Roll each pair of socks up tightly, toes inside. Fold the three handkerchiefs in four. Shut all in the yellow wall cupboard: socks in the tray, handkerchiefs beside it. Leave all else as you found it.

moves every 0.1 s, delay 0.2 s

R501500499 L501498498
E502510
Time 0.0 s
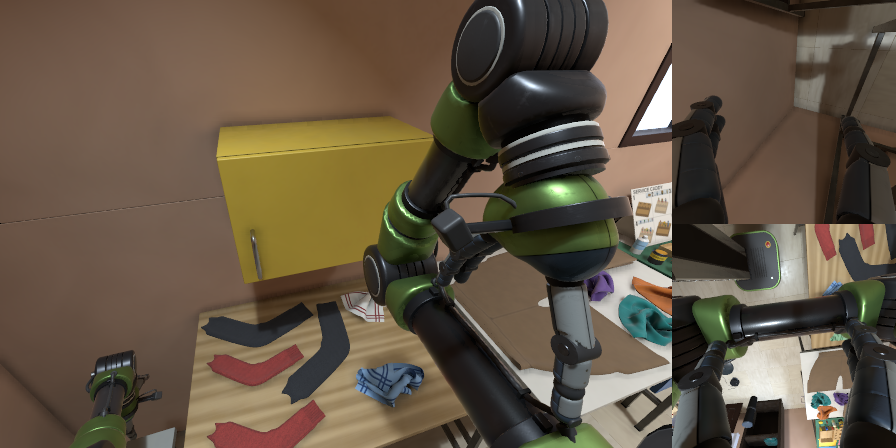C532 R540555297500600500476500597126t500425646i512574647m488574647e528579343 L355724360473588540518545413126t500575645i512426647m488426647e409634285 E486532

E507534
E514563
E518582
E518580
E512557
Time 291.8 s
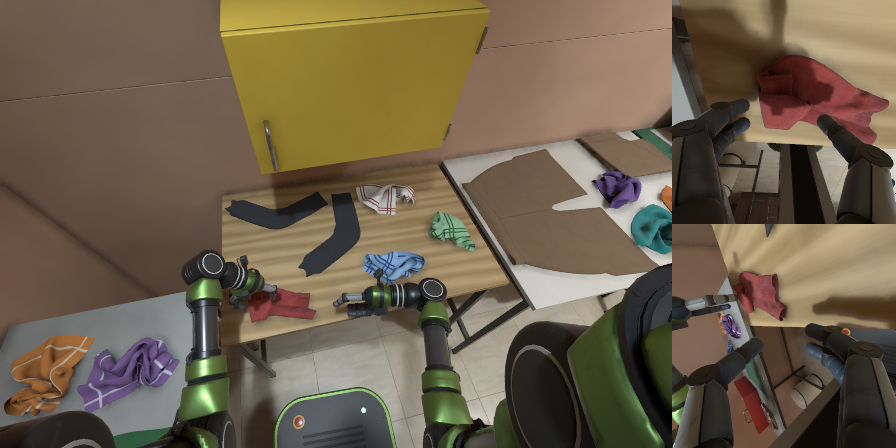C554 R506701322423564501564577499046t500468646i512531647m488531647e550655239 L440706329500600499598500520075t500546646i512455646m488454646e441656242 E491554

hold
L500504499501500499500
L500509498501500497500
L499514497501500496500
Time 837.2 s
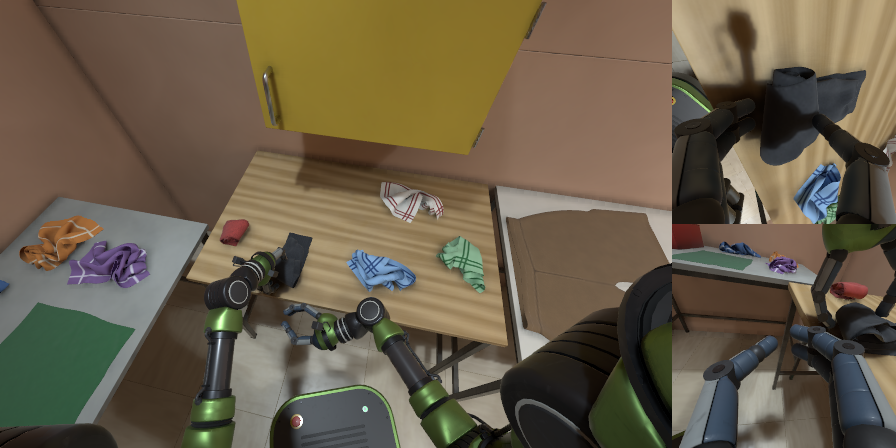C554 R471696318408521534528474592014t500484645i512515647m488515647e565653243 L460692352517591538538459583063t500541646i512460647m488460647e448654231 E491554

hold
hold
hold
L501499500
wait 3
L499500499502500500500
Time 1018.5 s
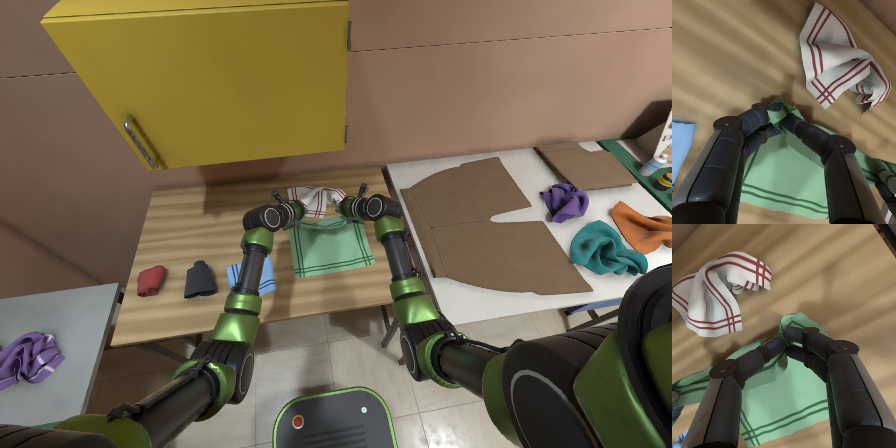C554 R512696400495589546594519472000t500493642i512508644m488509644e546653284 L465696396495589546584478550000t500505643i512494645m488494645e446651274 E491554

hold
R500499499
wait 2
R500498499499499499500 L500499497
R500497499497498499500 L500498496498500499500
R500497499496497499500 L501497494497500498500
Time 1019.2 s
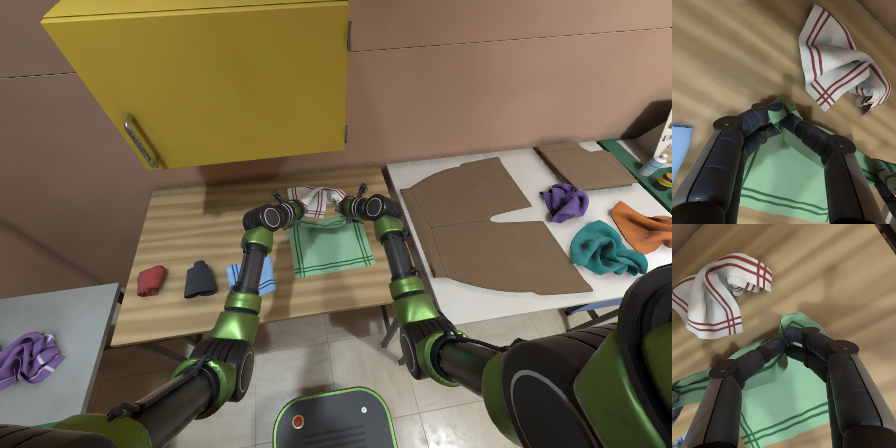C554 R511697400495588546594519472000t500493642i512508644m488509644e546653284 L465696396496588547584478550000t500505643i512494645m488494645e446651275 E491554

R501497498494496499500 L500496493497499497500
R501498497493495499500 L501497491497499497500
R501497496493495498500 L501497490496499497500
R501497495493495498500 L501498489496499497500
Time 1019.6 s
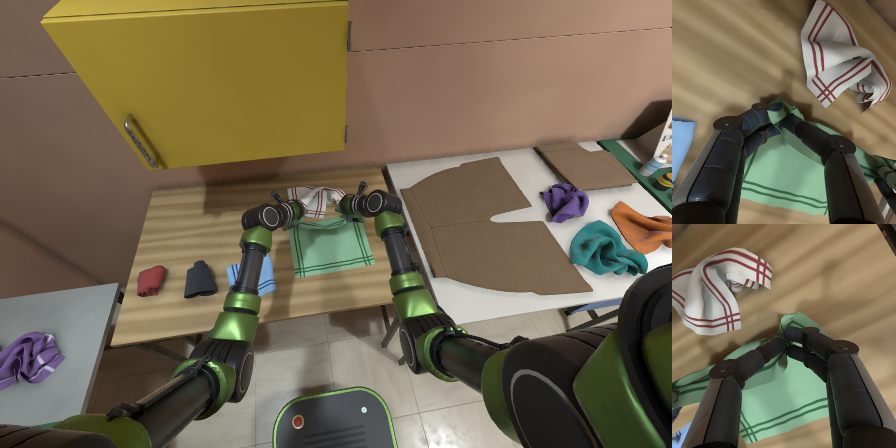C554 R512696400495591542595517475000t500493642i512508644m488509644e546652287 L465695395497590544583477551000t500505643i512494645m488494645e445651275 E491554

R502498494492495498500 L501498489496498496500
R502498493492495498500 L501499487496498496500
R502498492492495498500 L501499486495498496500
R503499491492494498500 L502500485495498495500
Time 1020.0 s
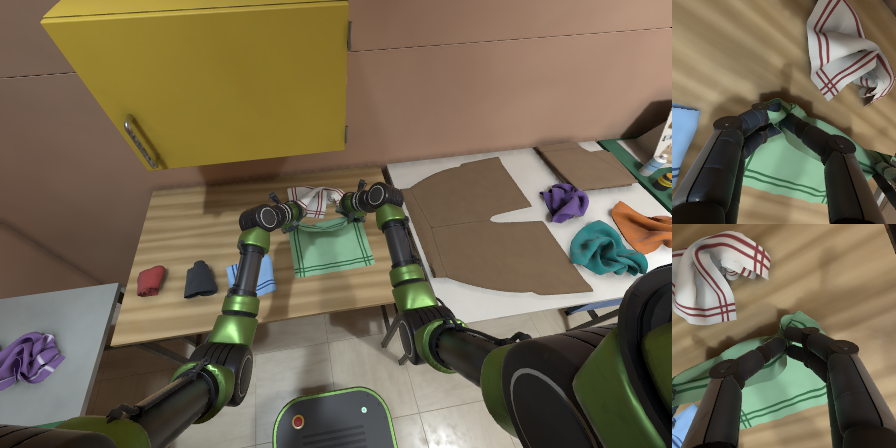C554 R512696399495594534597513479000t500493642i512508644m488509644e546651290 L465695391500592540582477553000t500505643i512494645m488494645e445651273 E491554

R505500490492494499500 L502500485496498494500
R506501488492494499500 L504501484496497493500
R507503485492494499500 L504502483497497493500
R508504482493493499500 L506504482497497493500
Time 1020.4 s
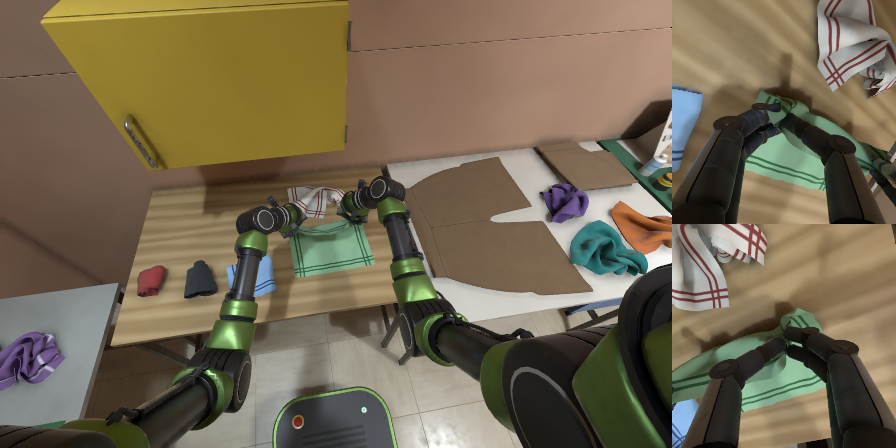C554 R513696396494597525598510485000t500493642i512508644m488509644e546649293 L466695387505593535579475556000t500505643i512494645m488494645e445652271 E491554

R509505481493493499500 L506505482497497493500
R509505481493494499500 L506506482497497493500
R508505483493494499500 L505506483496497493500
R506506484493495499500t500506498 L504506483496497494500
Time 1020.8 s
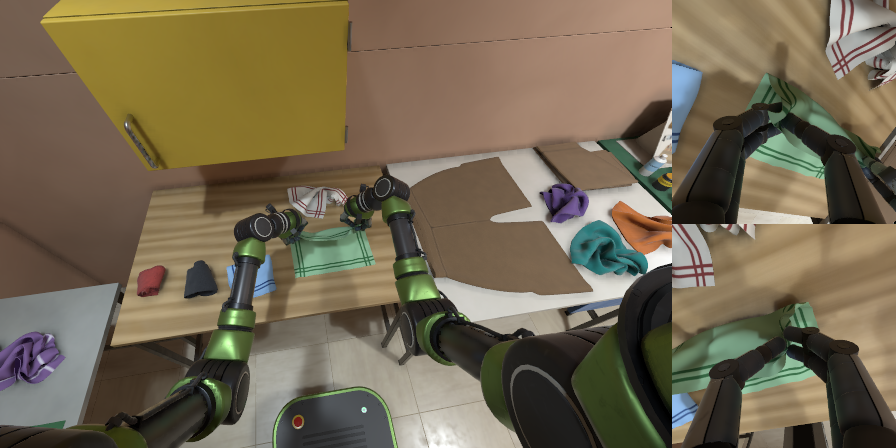C554 R516697390494598516599507492000t500493642i512508644m488509644e547649294 L468697381511594532575471560000t500505643i512494645m488494645e444654266 E491554

R505506485494495499500 L503506484497497494500
R505507486494496499500 L503507485497496495500
R504507486495496499500m500494498 L502507486497497495500
R504507487495497500500 L502508487497497495500
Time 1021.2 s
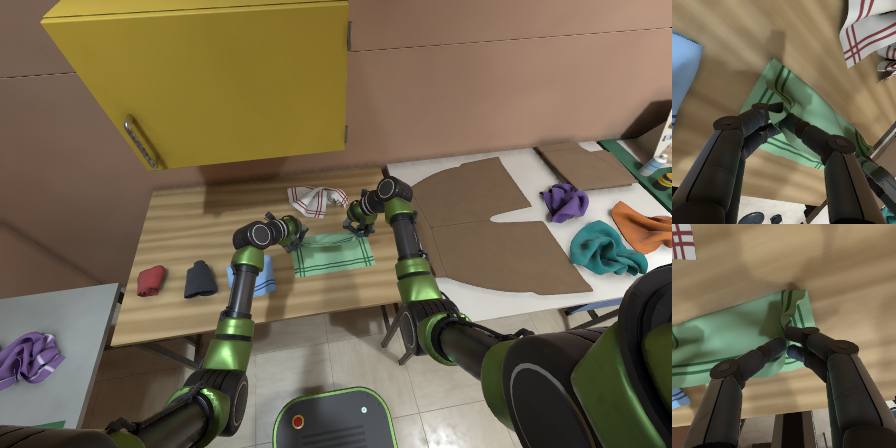C554 R518700385494599509600506497000t500494642i512508645m488509644e548649294 L470699376517594529570468564000t500505643i512494645m488494645e444655262 E491554

R503507488495497500500 L502507488498497495500
R503507490496497500500 L501507489498497496500
R502506491496497500500t500506497 L501506490498498496500
R502504493 L501504493
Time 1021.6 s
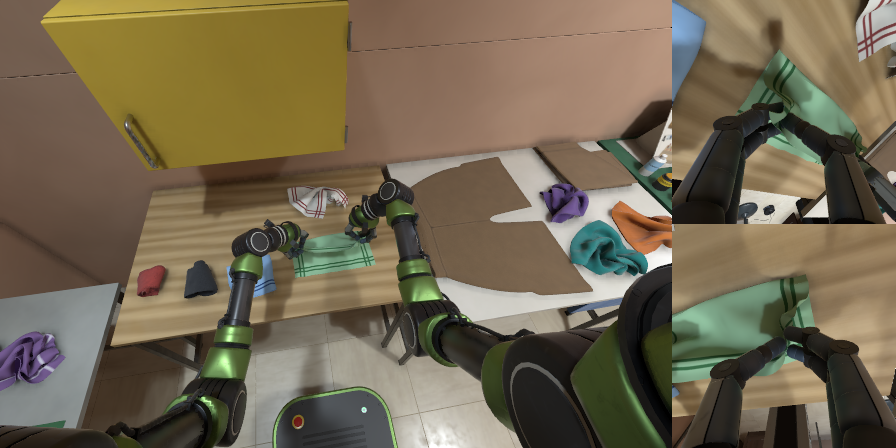C554 R519702381494600503600506500000t500494643i512508645m488509645e548650293 L470702372521594527566466567000t500505643i512494645m488494645e443656259 E491554

hold
hold
L500500498
hold
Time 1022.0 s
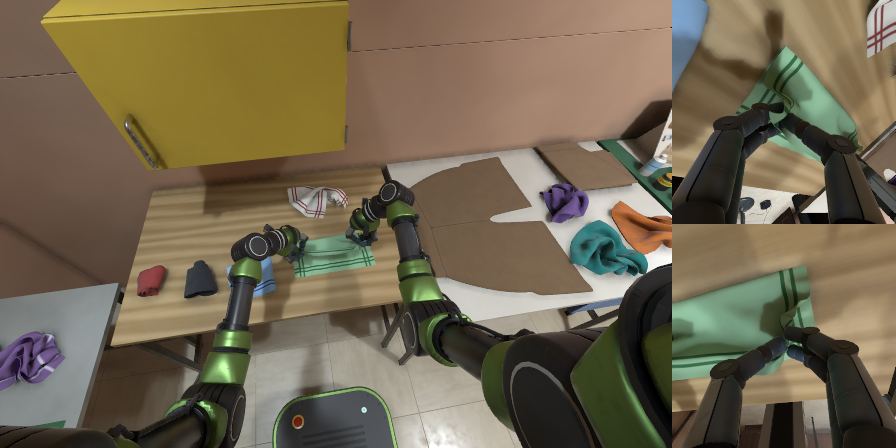C554 R520704379494600500600506502000t500494642i512508645m488509645e548650293 L471703370523594525564466569000t500505643i512494645m488494645e443656257 E491554

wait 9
R500501497 L500501497500499500500
R501503494 L501503495501499499500
R502505492 L502505492
R503506491501499500500 L502506491501499499500
R503507491 L502507490502499499500
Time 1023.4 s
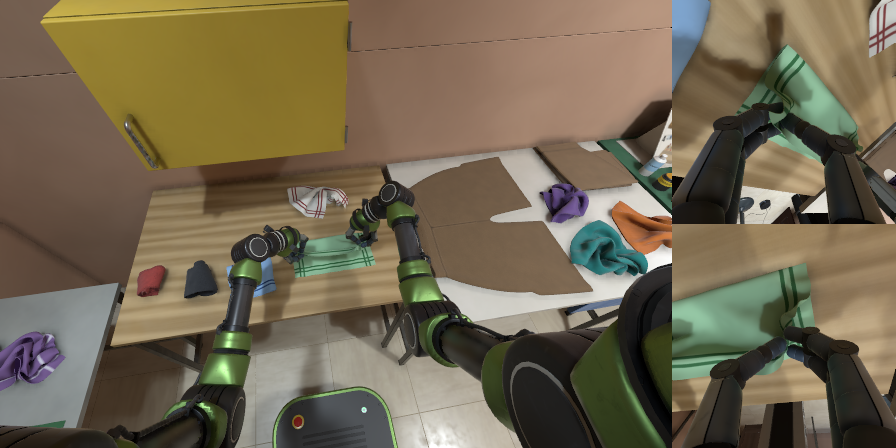C554 R520704378494600499600506502000t500494642i512508645m488509645e548650293 L471704369523594525564465569000t500505643i512494645m488494645e443657256 E491554

R502509490500499500500 L501508490502499499500
R502509491 L501510490502499498500
R502509491 L501509491502499498500
R502510492 L501509492502499498500
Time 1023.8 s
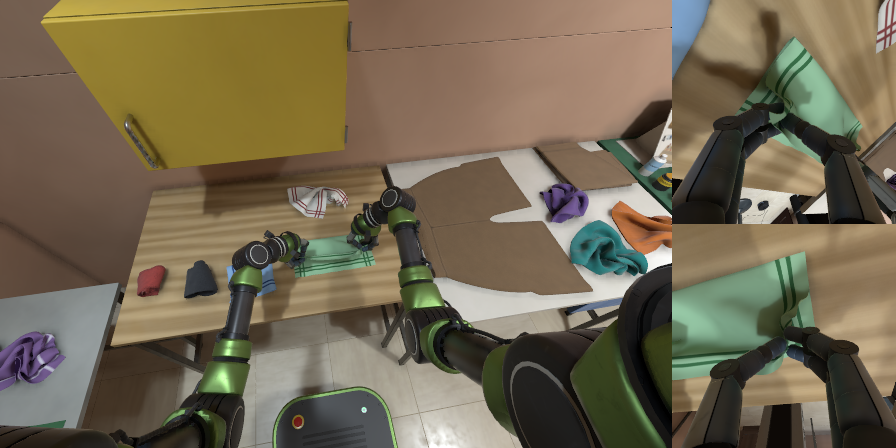C554 R521707376494600500600506503000t500494642i512508645m488509645e549651290 L471706366524593527563463569000t500505643i512494645m488494645e443657252 E491554

R501510492 L500509492502499499500
R501509493 L500508493502499499500
R501507494 L500507494501499499500
R501505496 L500504496501499499500
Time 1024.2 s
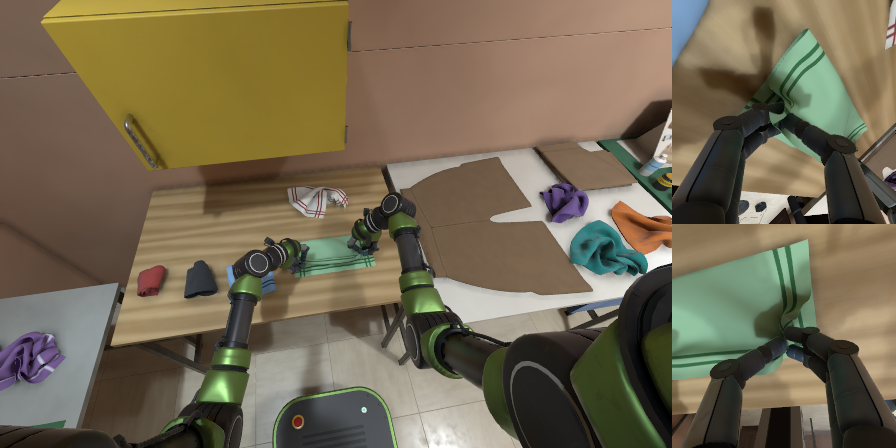C554 R521710373494600500600506503000t500494642i512508645m488509645e549652288 L472709364526592529561461569000t500505643i512494645m488494645e443658249 E491554

hold
hold
hold
hold
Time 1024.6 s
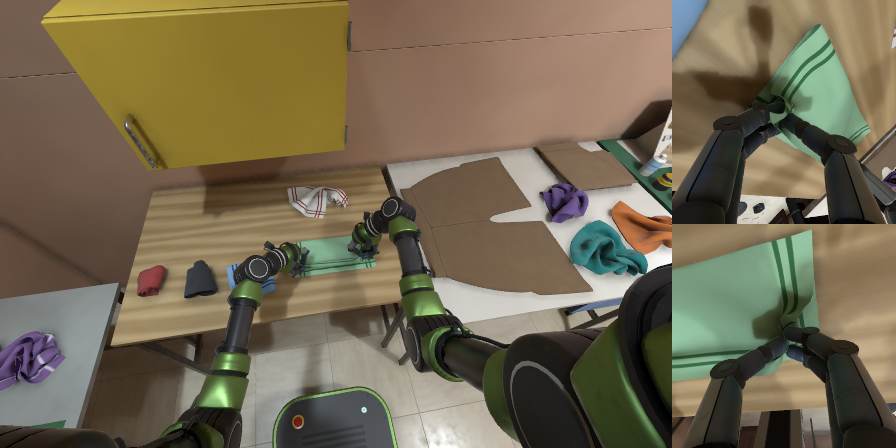C555 R521712370494600500600506503000t500494642i512508645m488508644e549652285 L472711361526591531560459569000t500505643i512494645m488494645e443657245 E491554

hold
L500499498
R501499498t500502499i500497499m500497499 Lt500498499i500502499m500502499
Rt500495502i500503501m500502501 L499499497t500504501i500497501m500498501
R502499497t500489503i500507502m500507502 L499498497t500509503i500492502m500493502
R502498497t500488503i500509502m500509502 L498498497t500511503i500490502m500491502
R503498497i500507501 L498497496t500507502i500493501m500493501
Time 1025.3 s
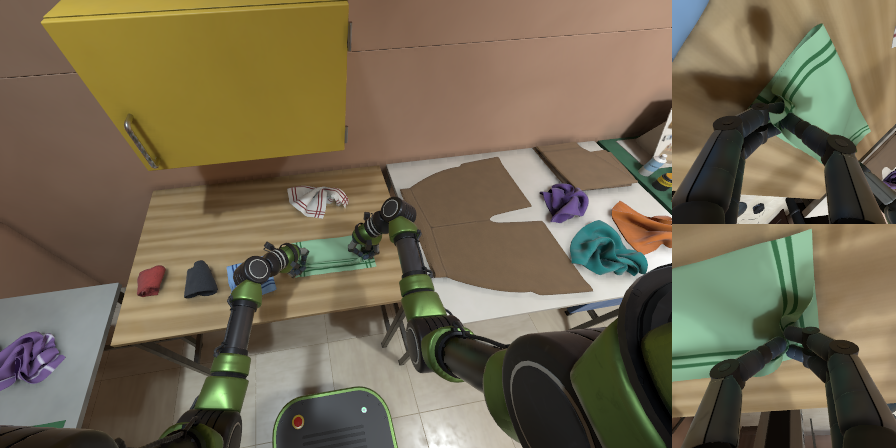C554 R522712372494600500600506503000t500493642i512509645m488509645e549653286 L472711362526591531560459569000t500506643i512494645m488493645e443658247 E491554

R503498497t500494501i500506501m500506501 L498497496t500506500i500494500m500494500
R503498496t500496500i500504500m500505500 L498497495
R503498496t500496500i500504500 L498497495t500505500i500495500m500495500
R504497496 L498496494
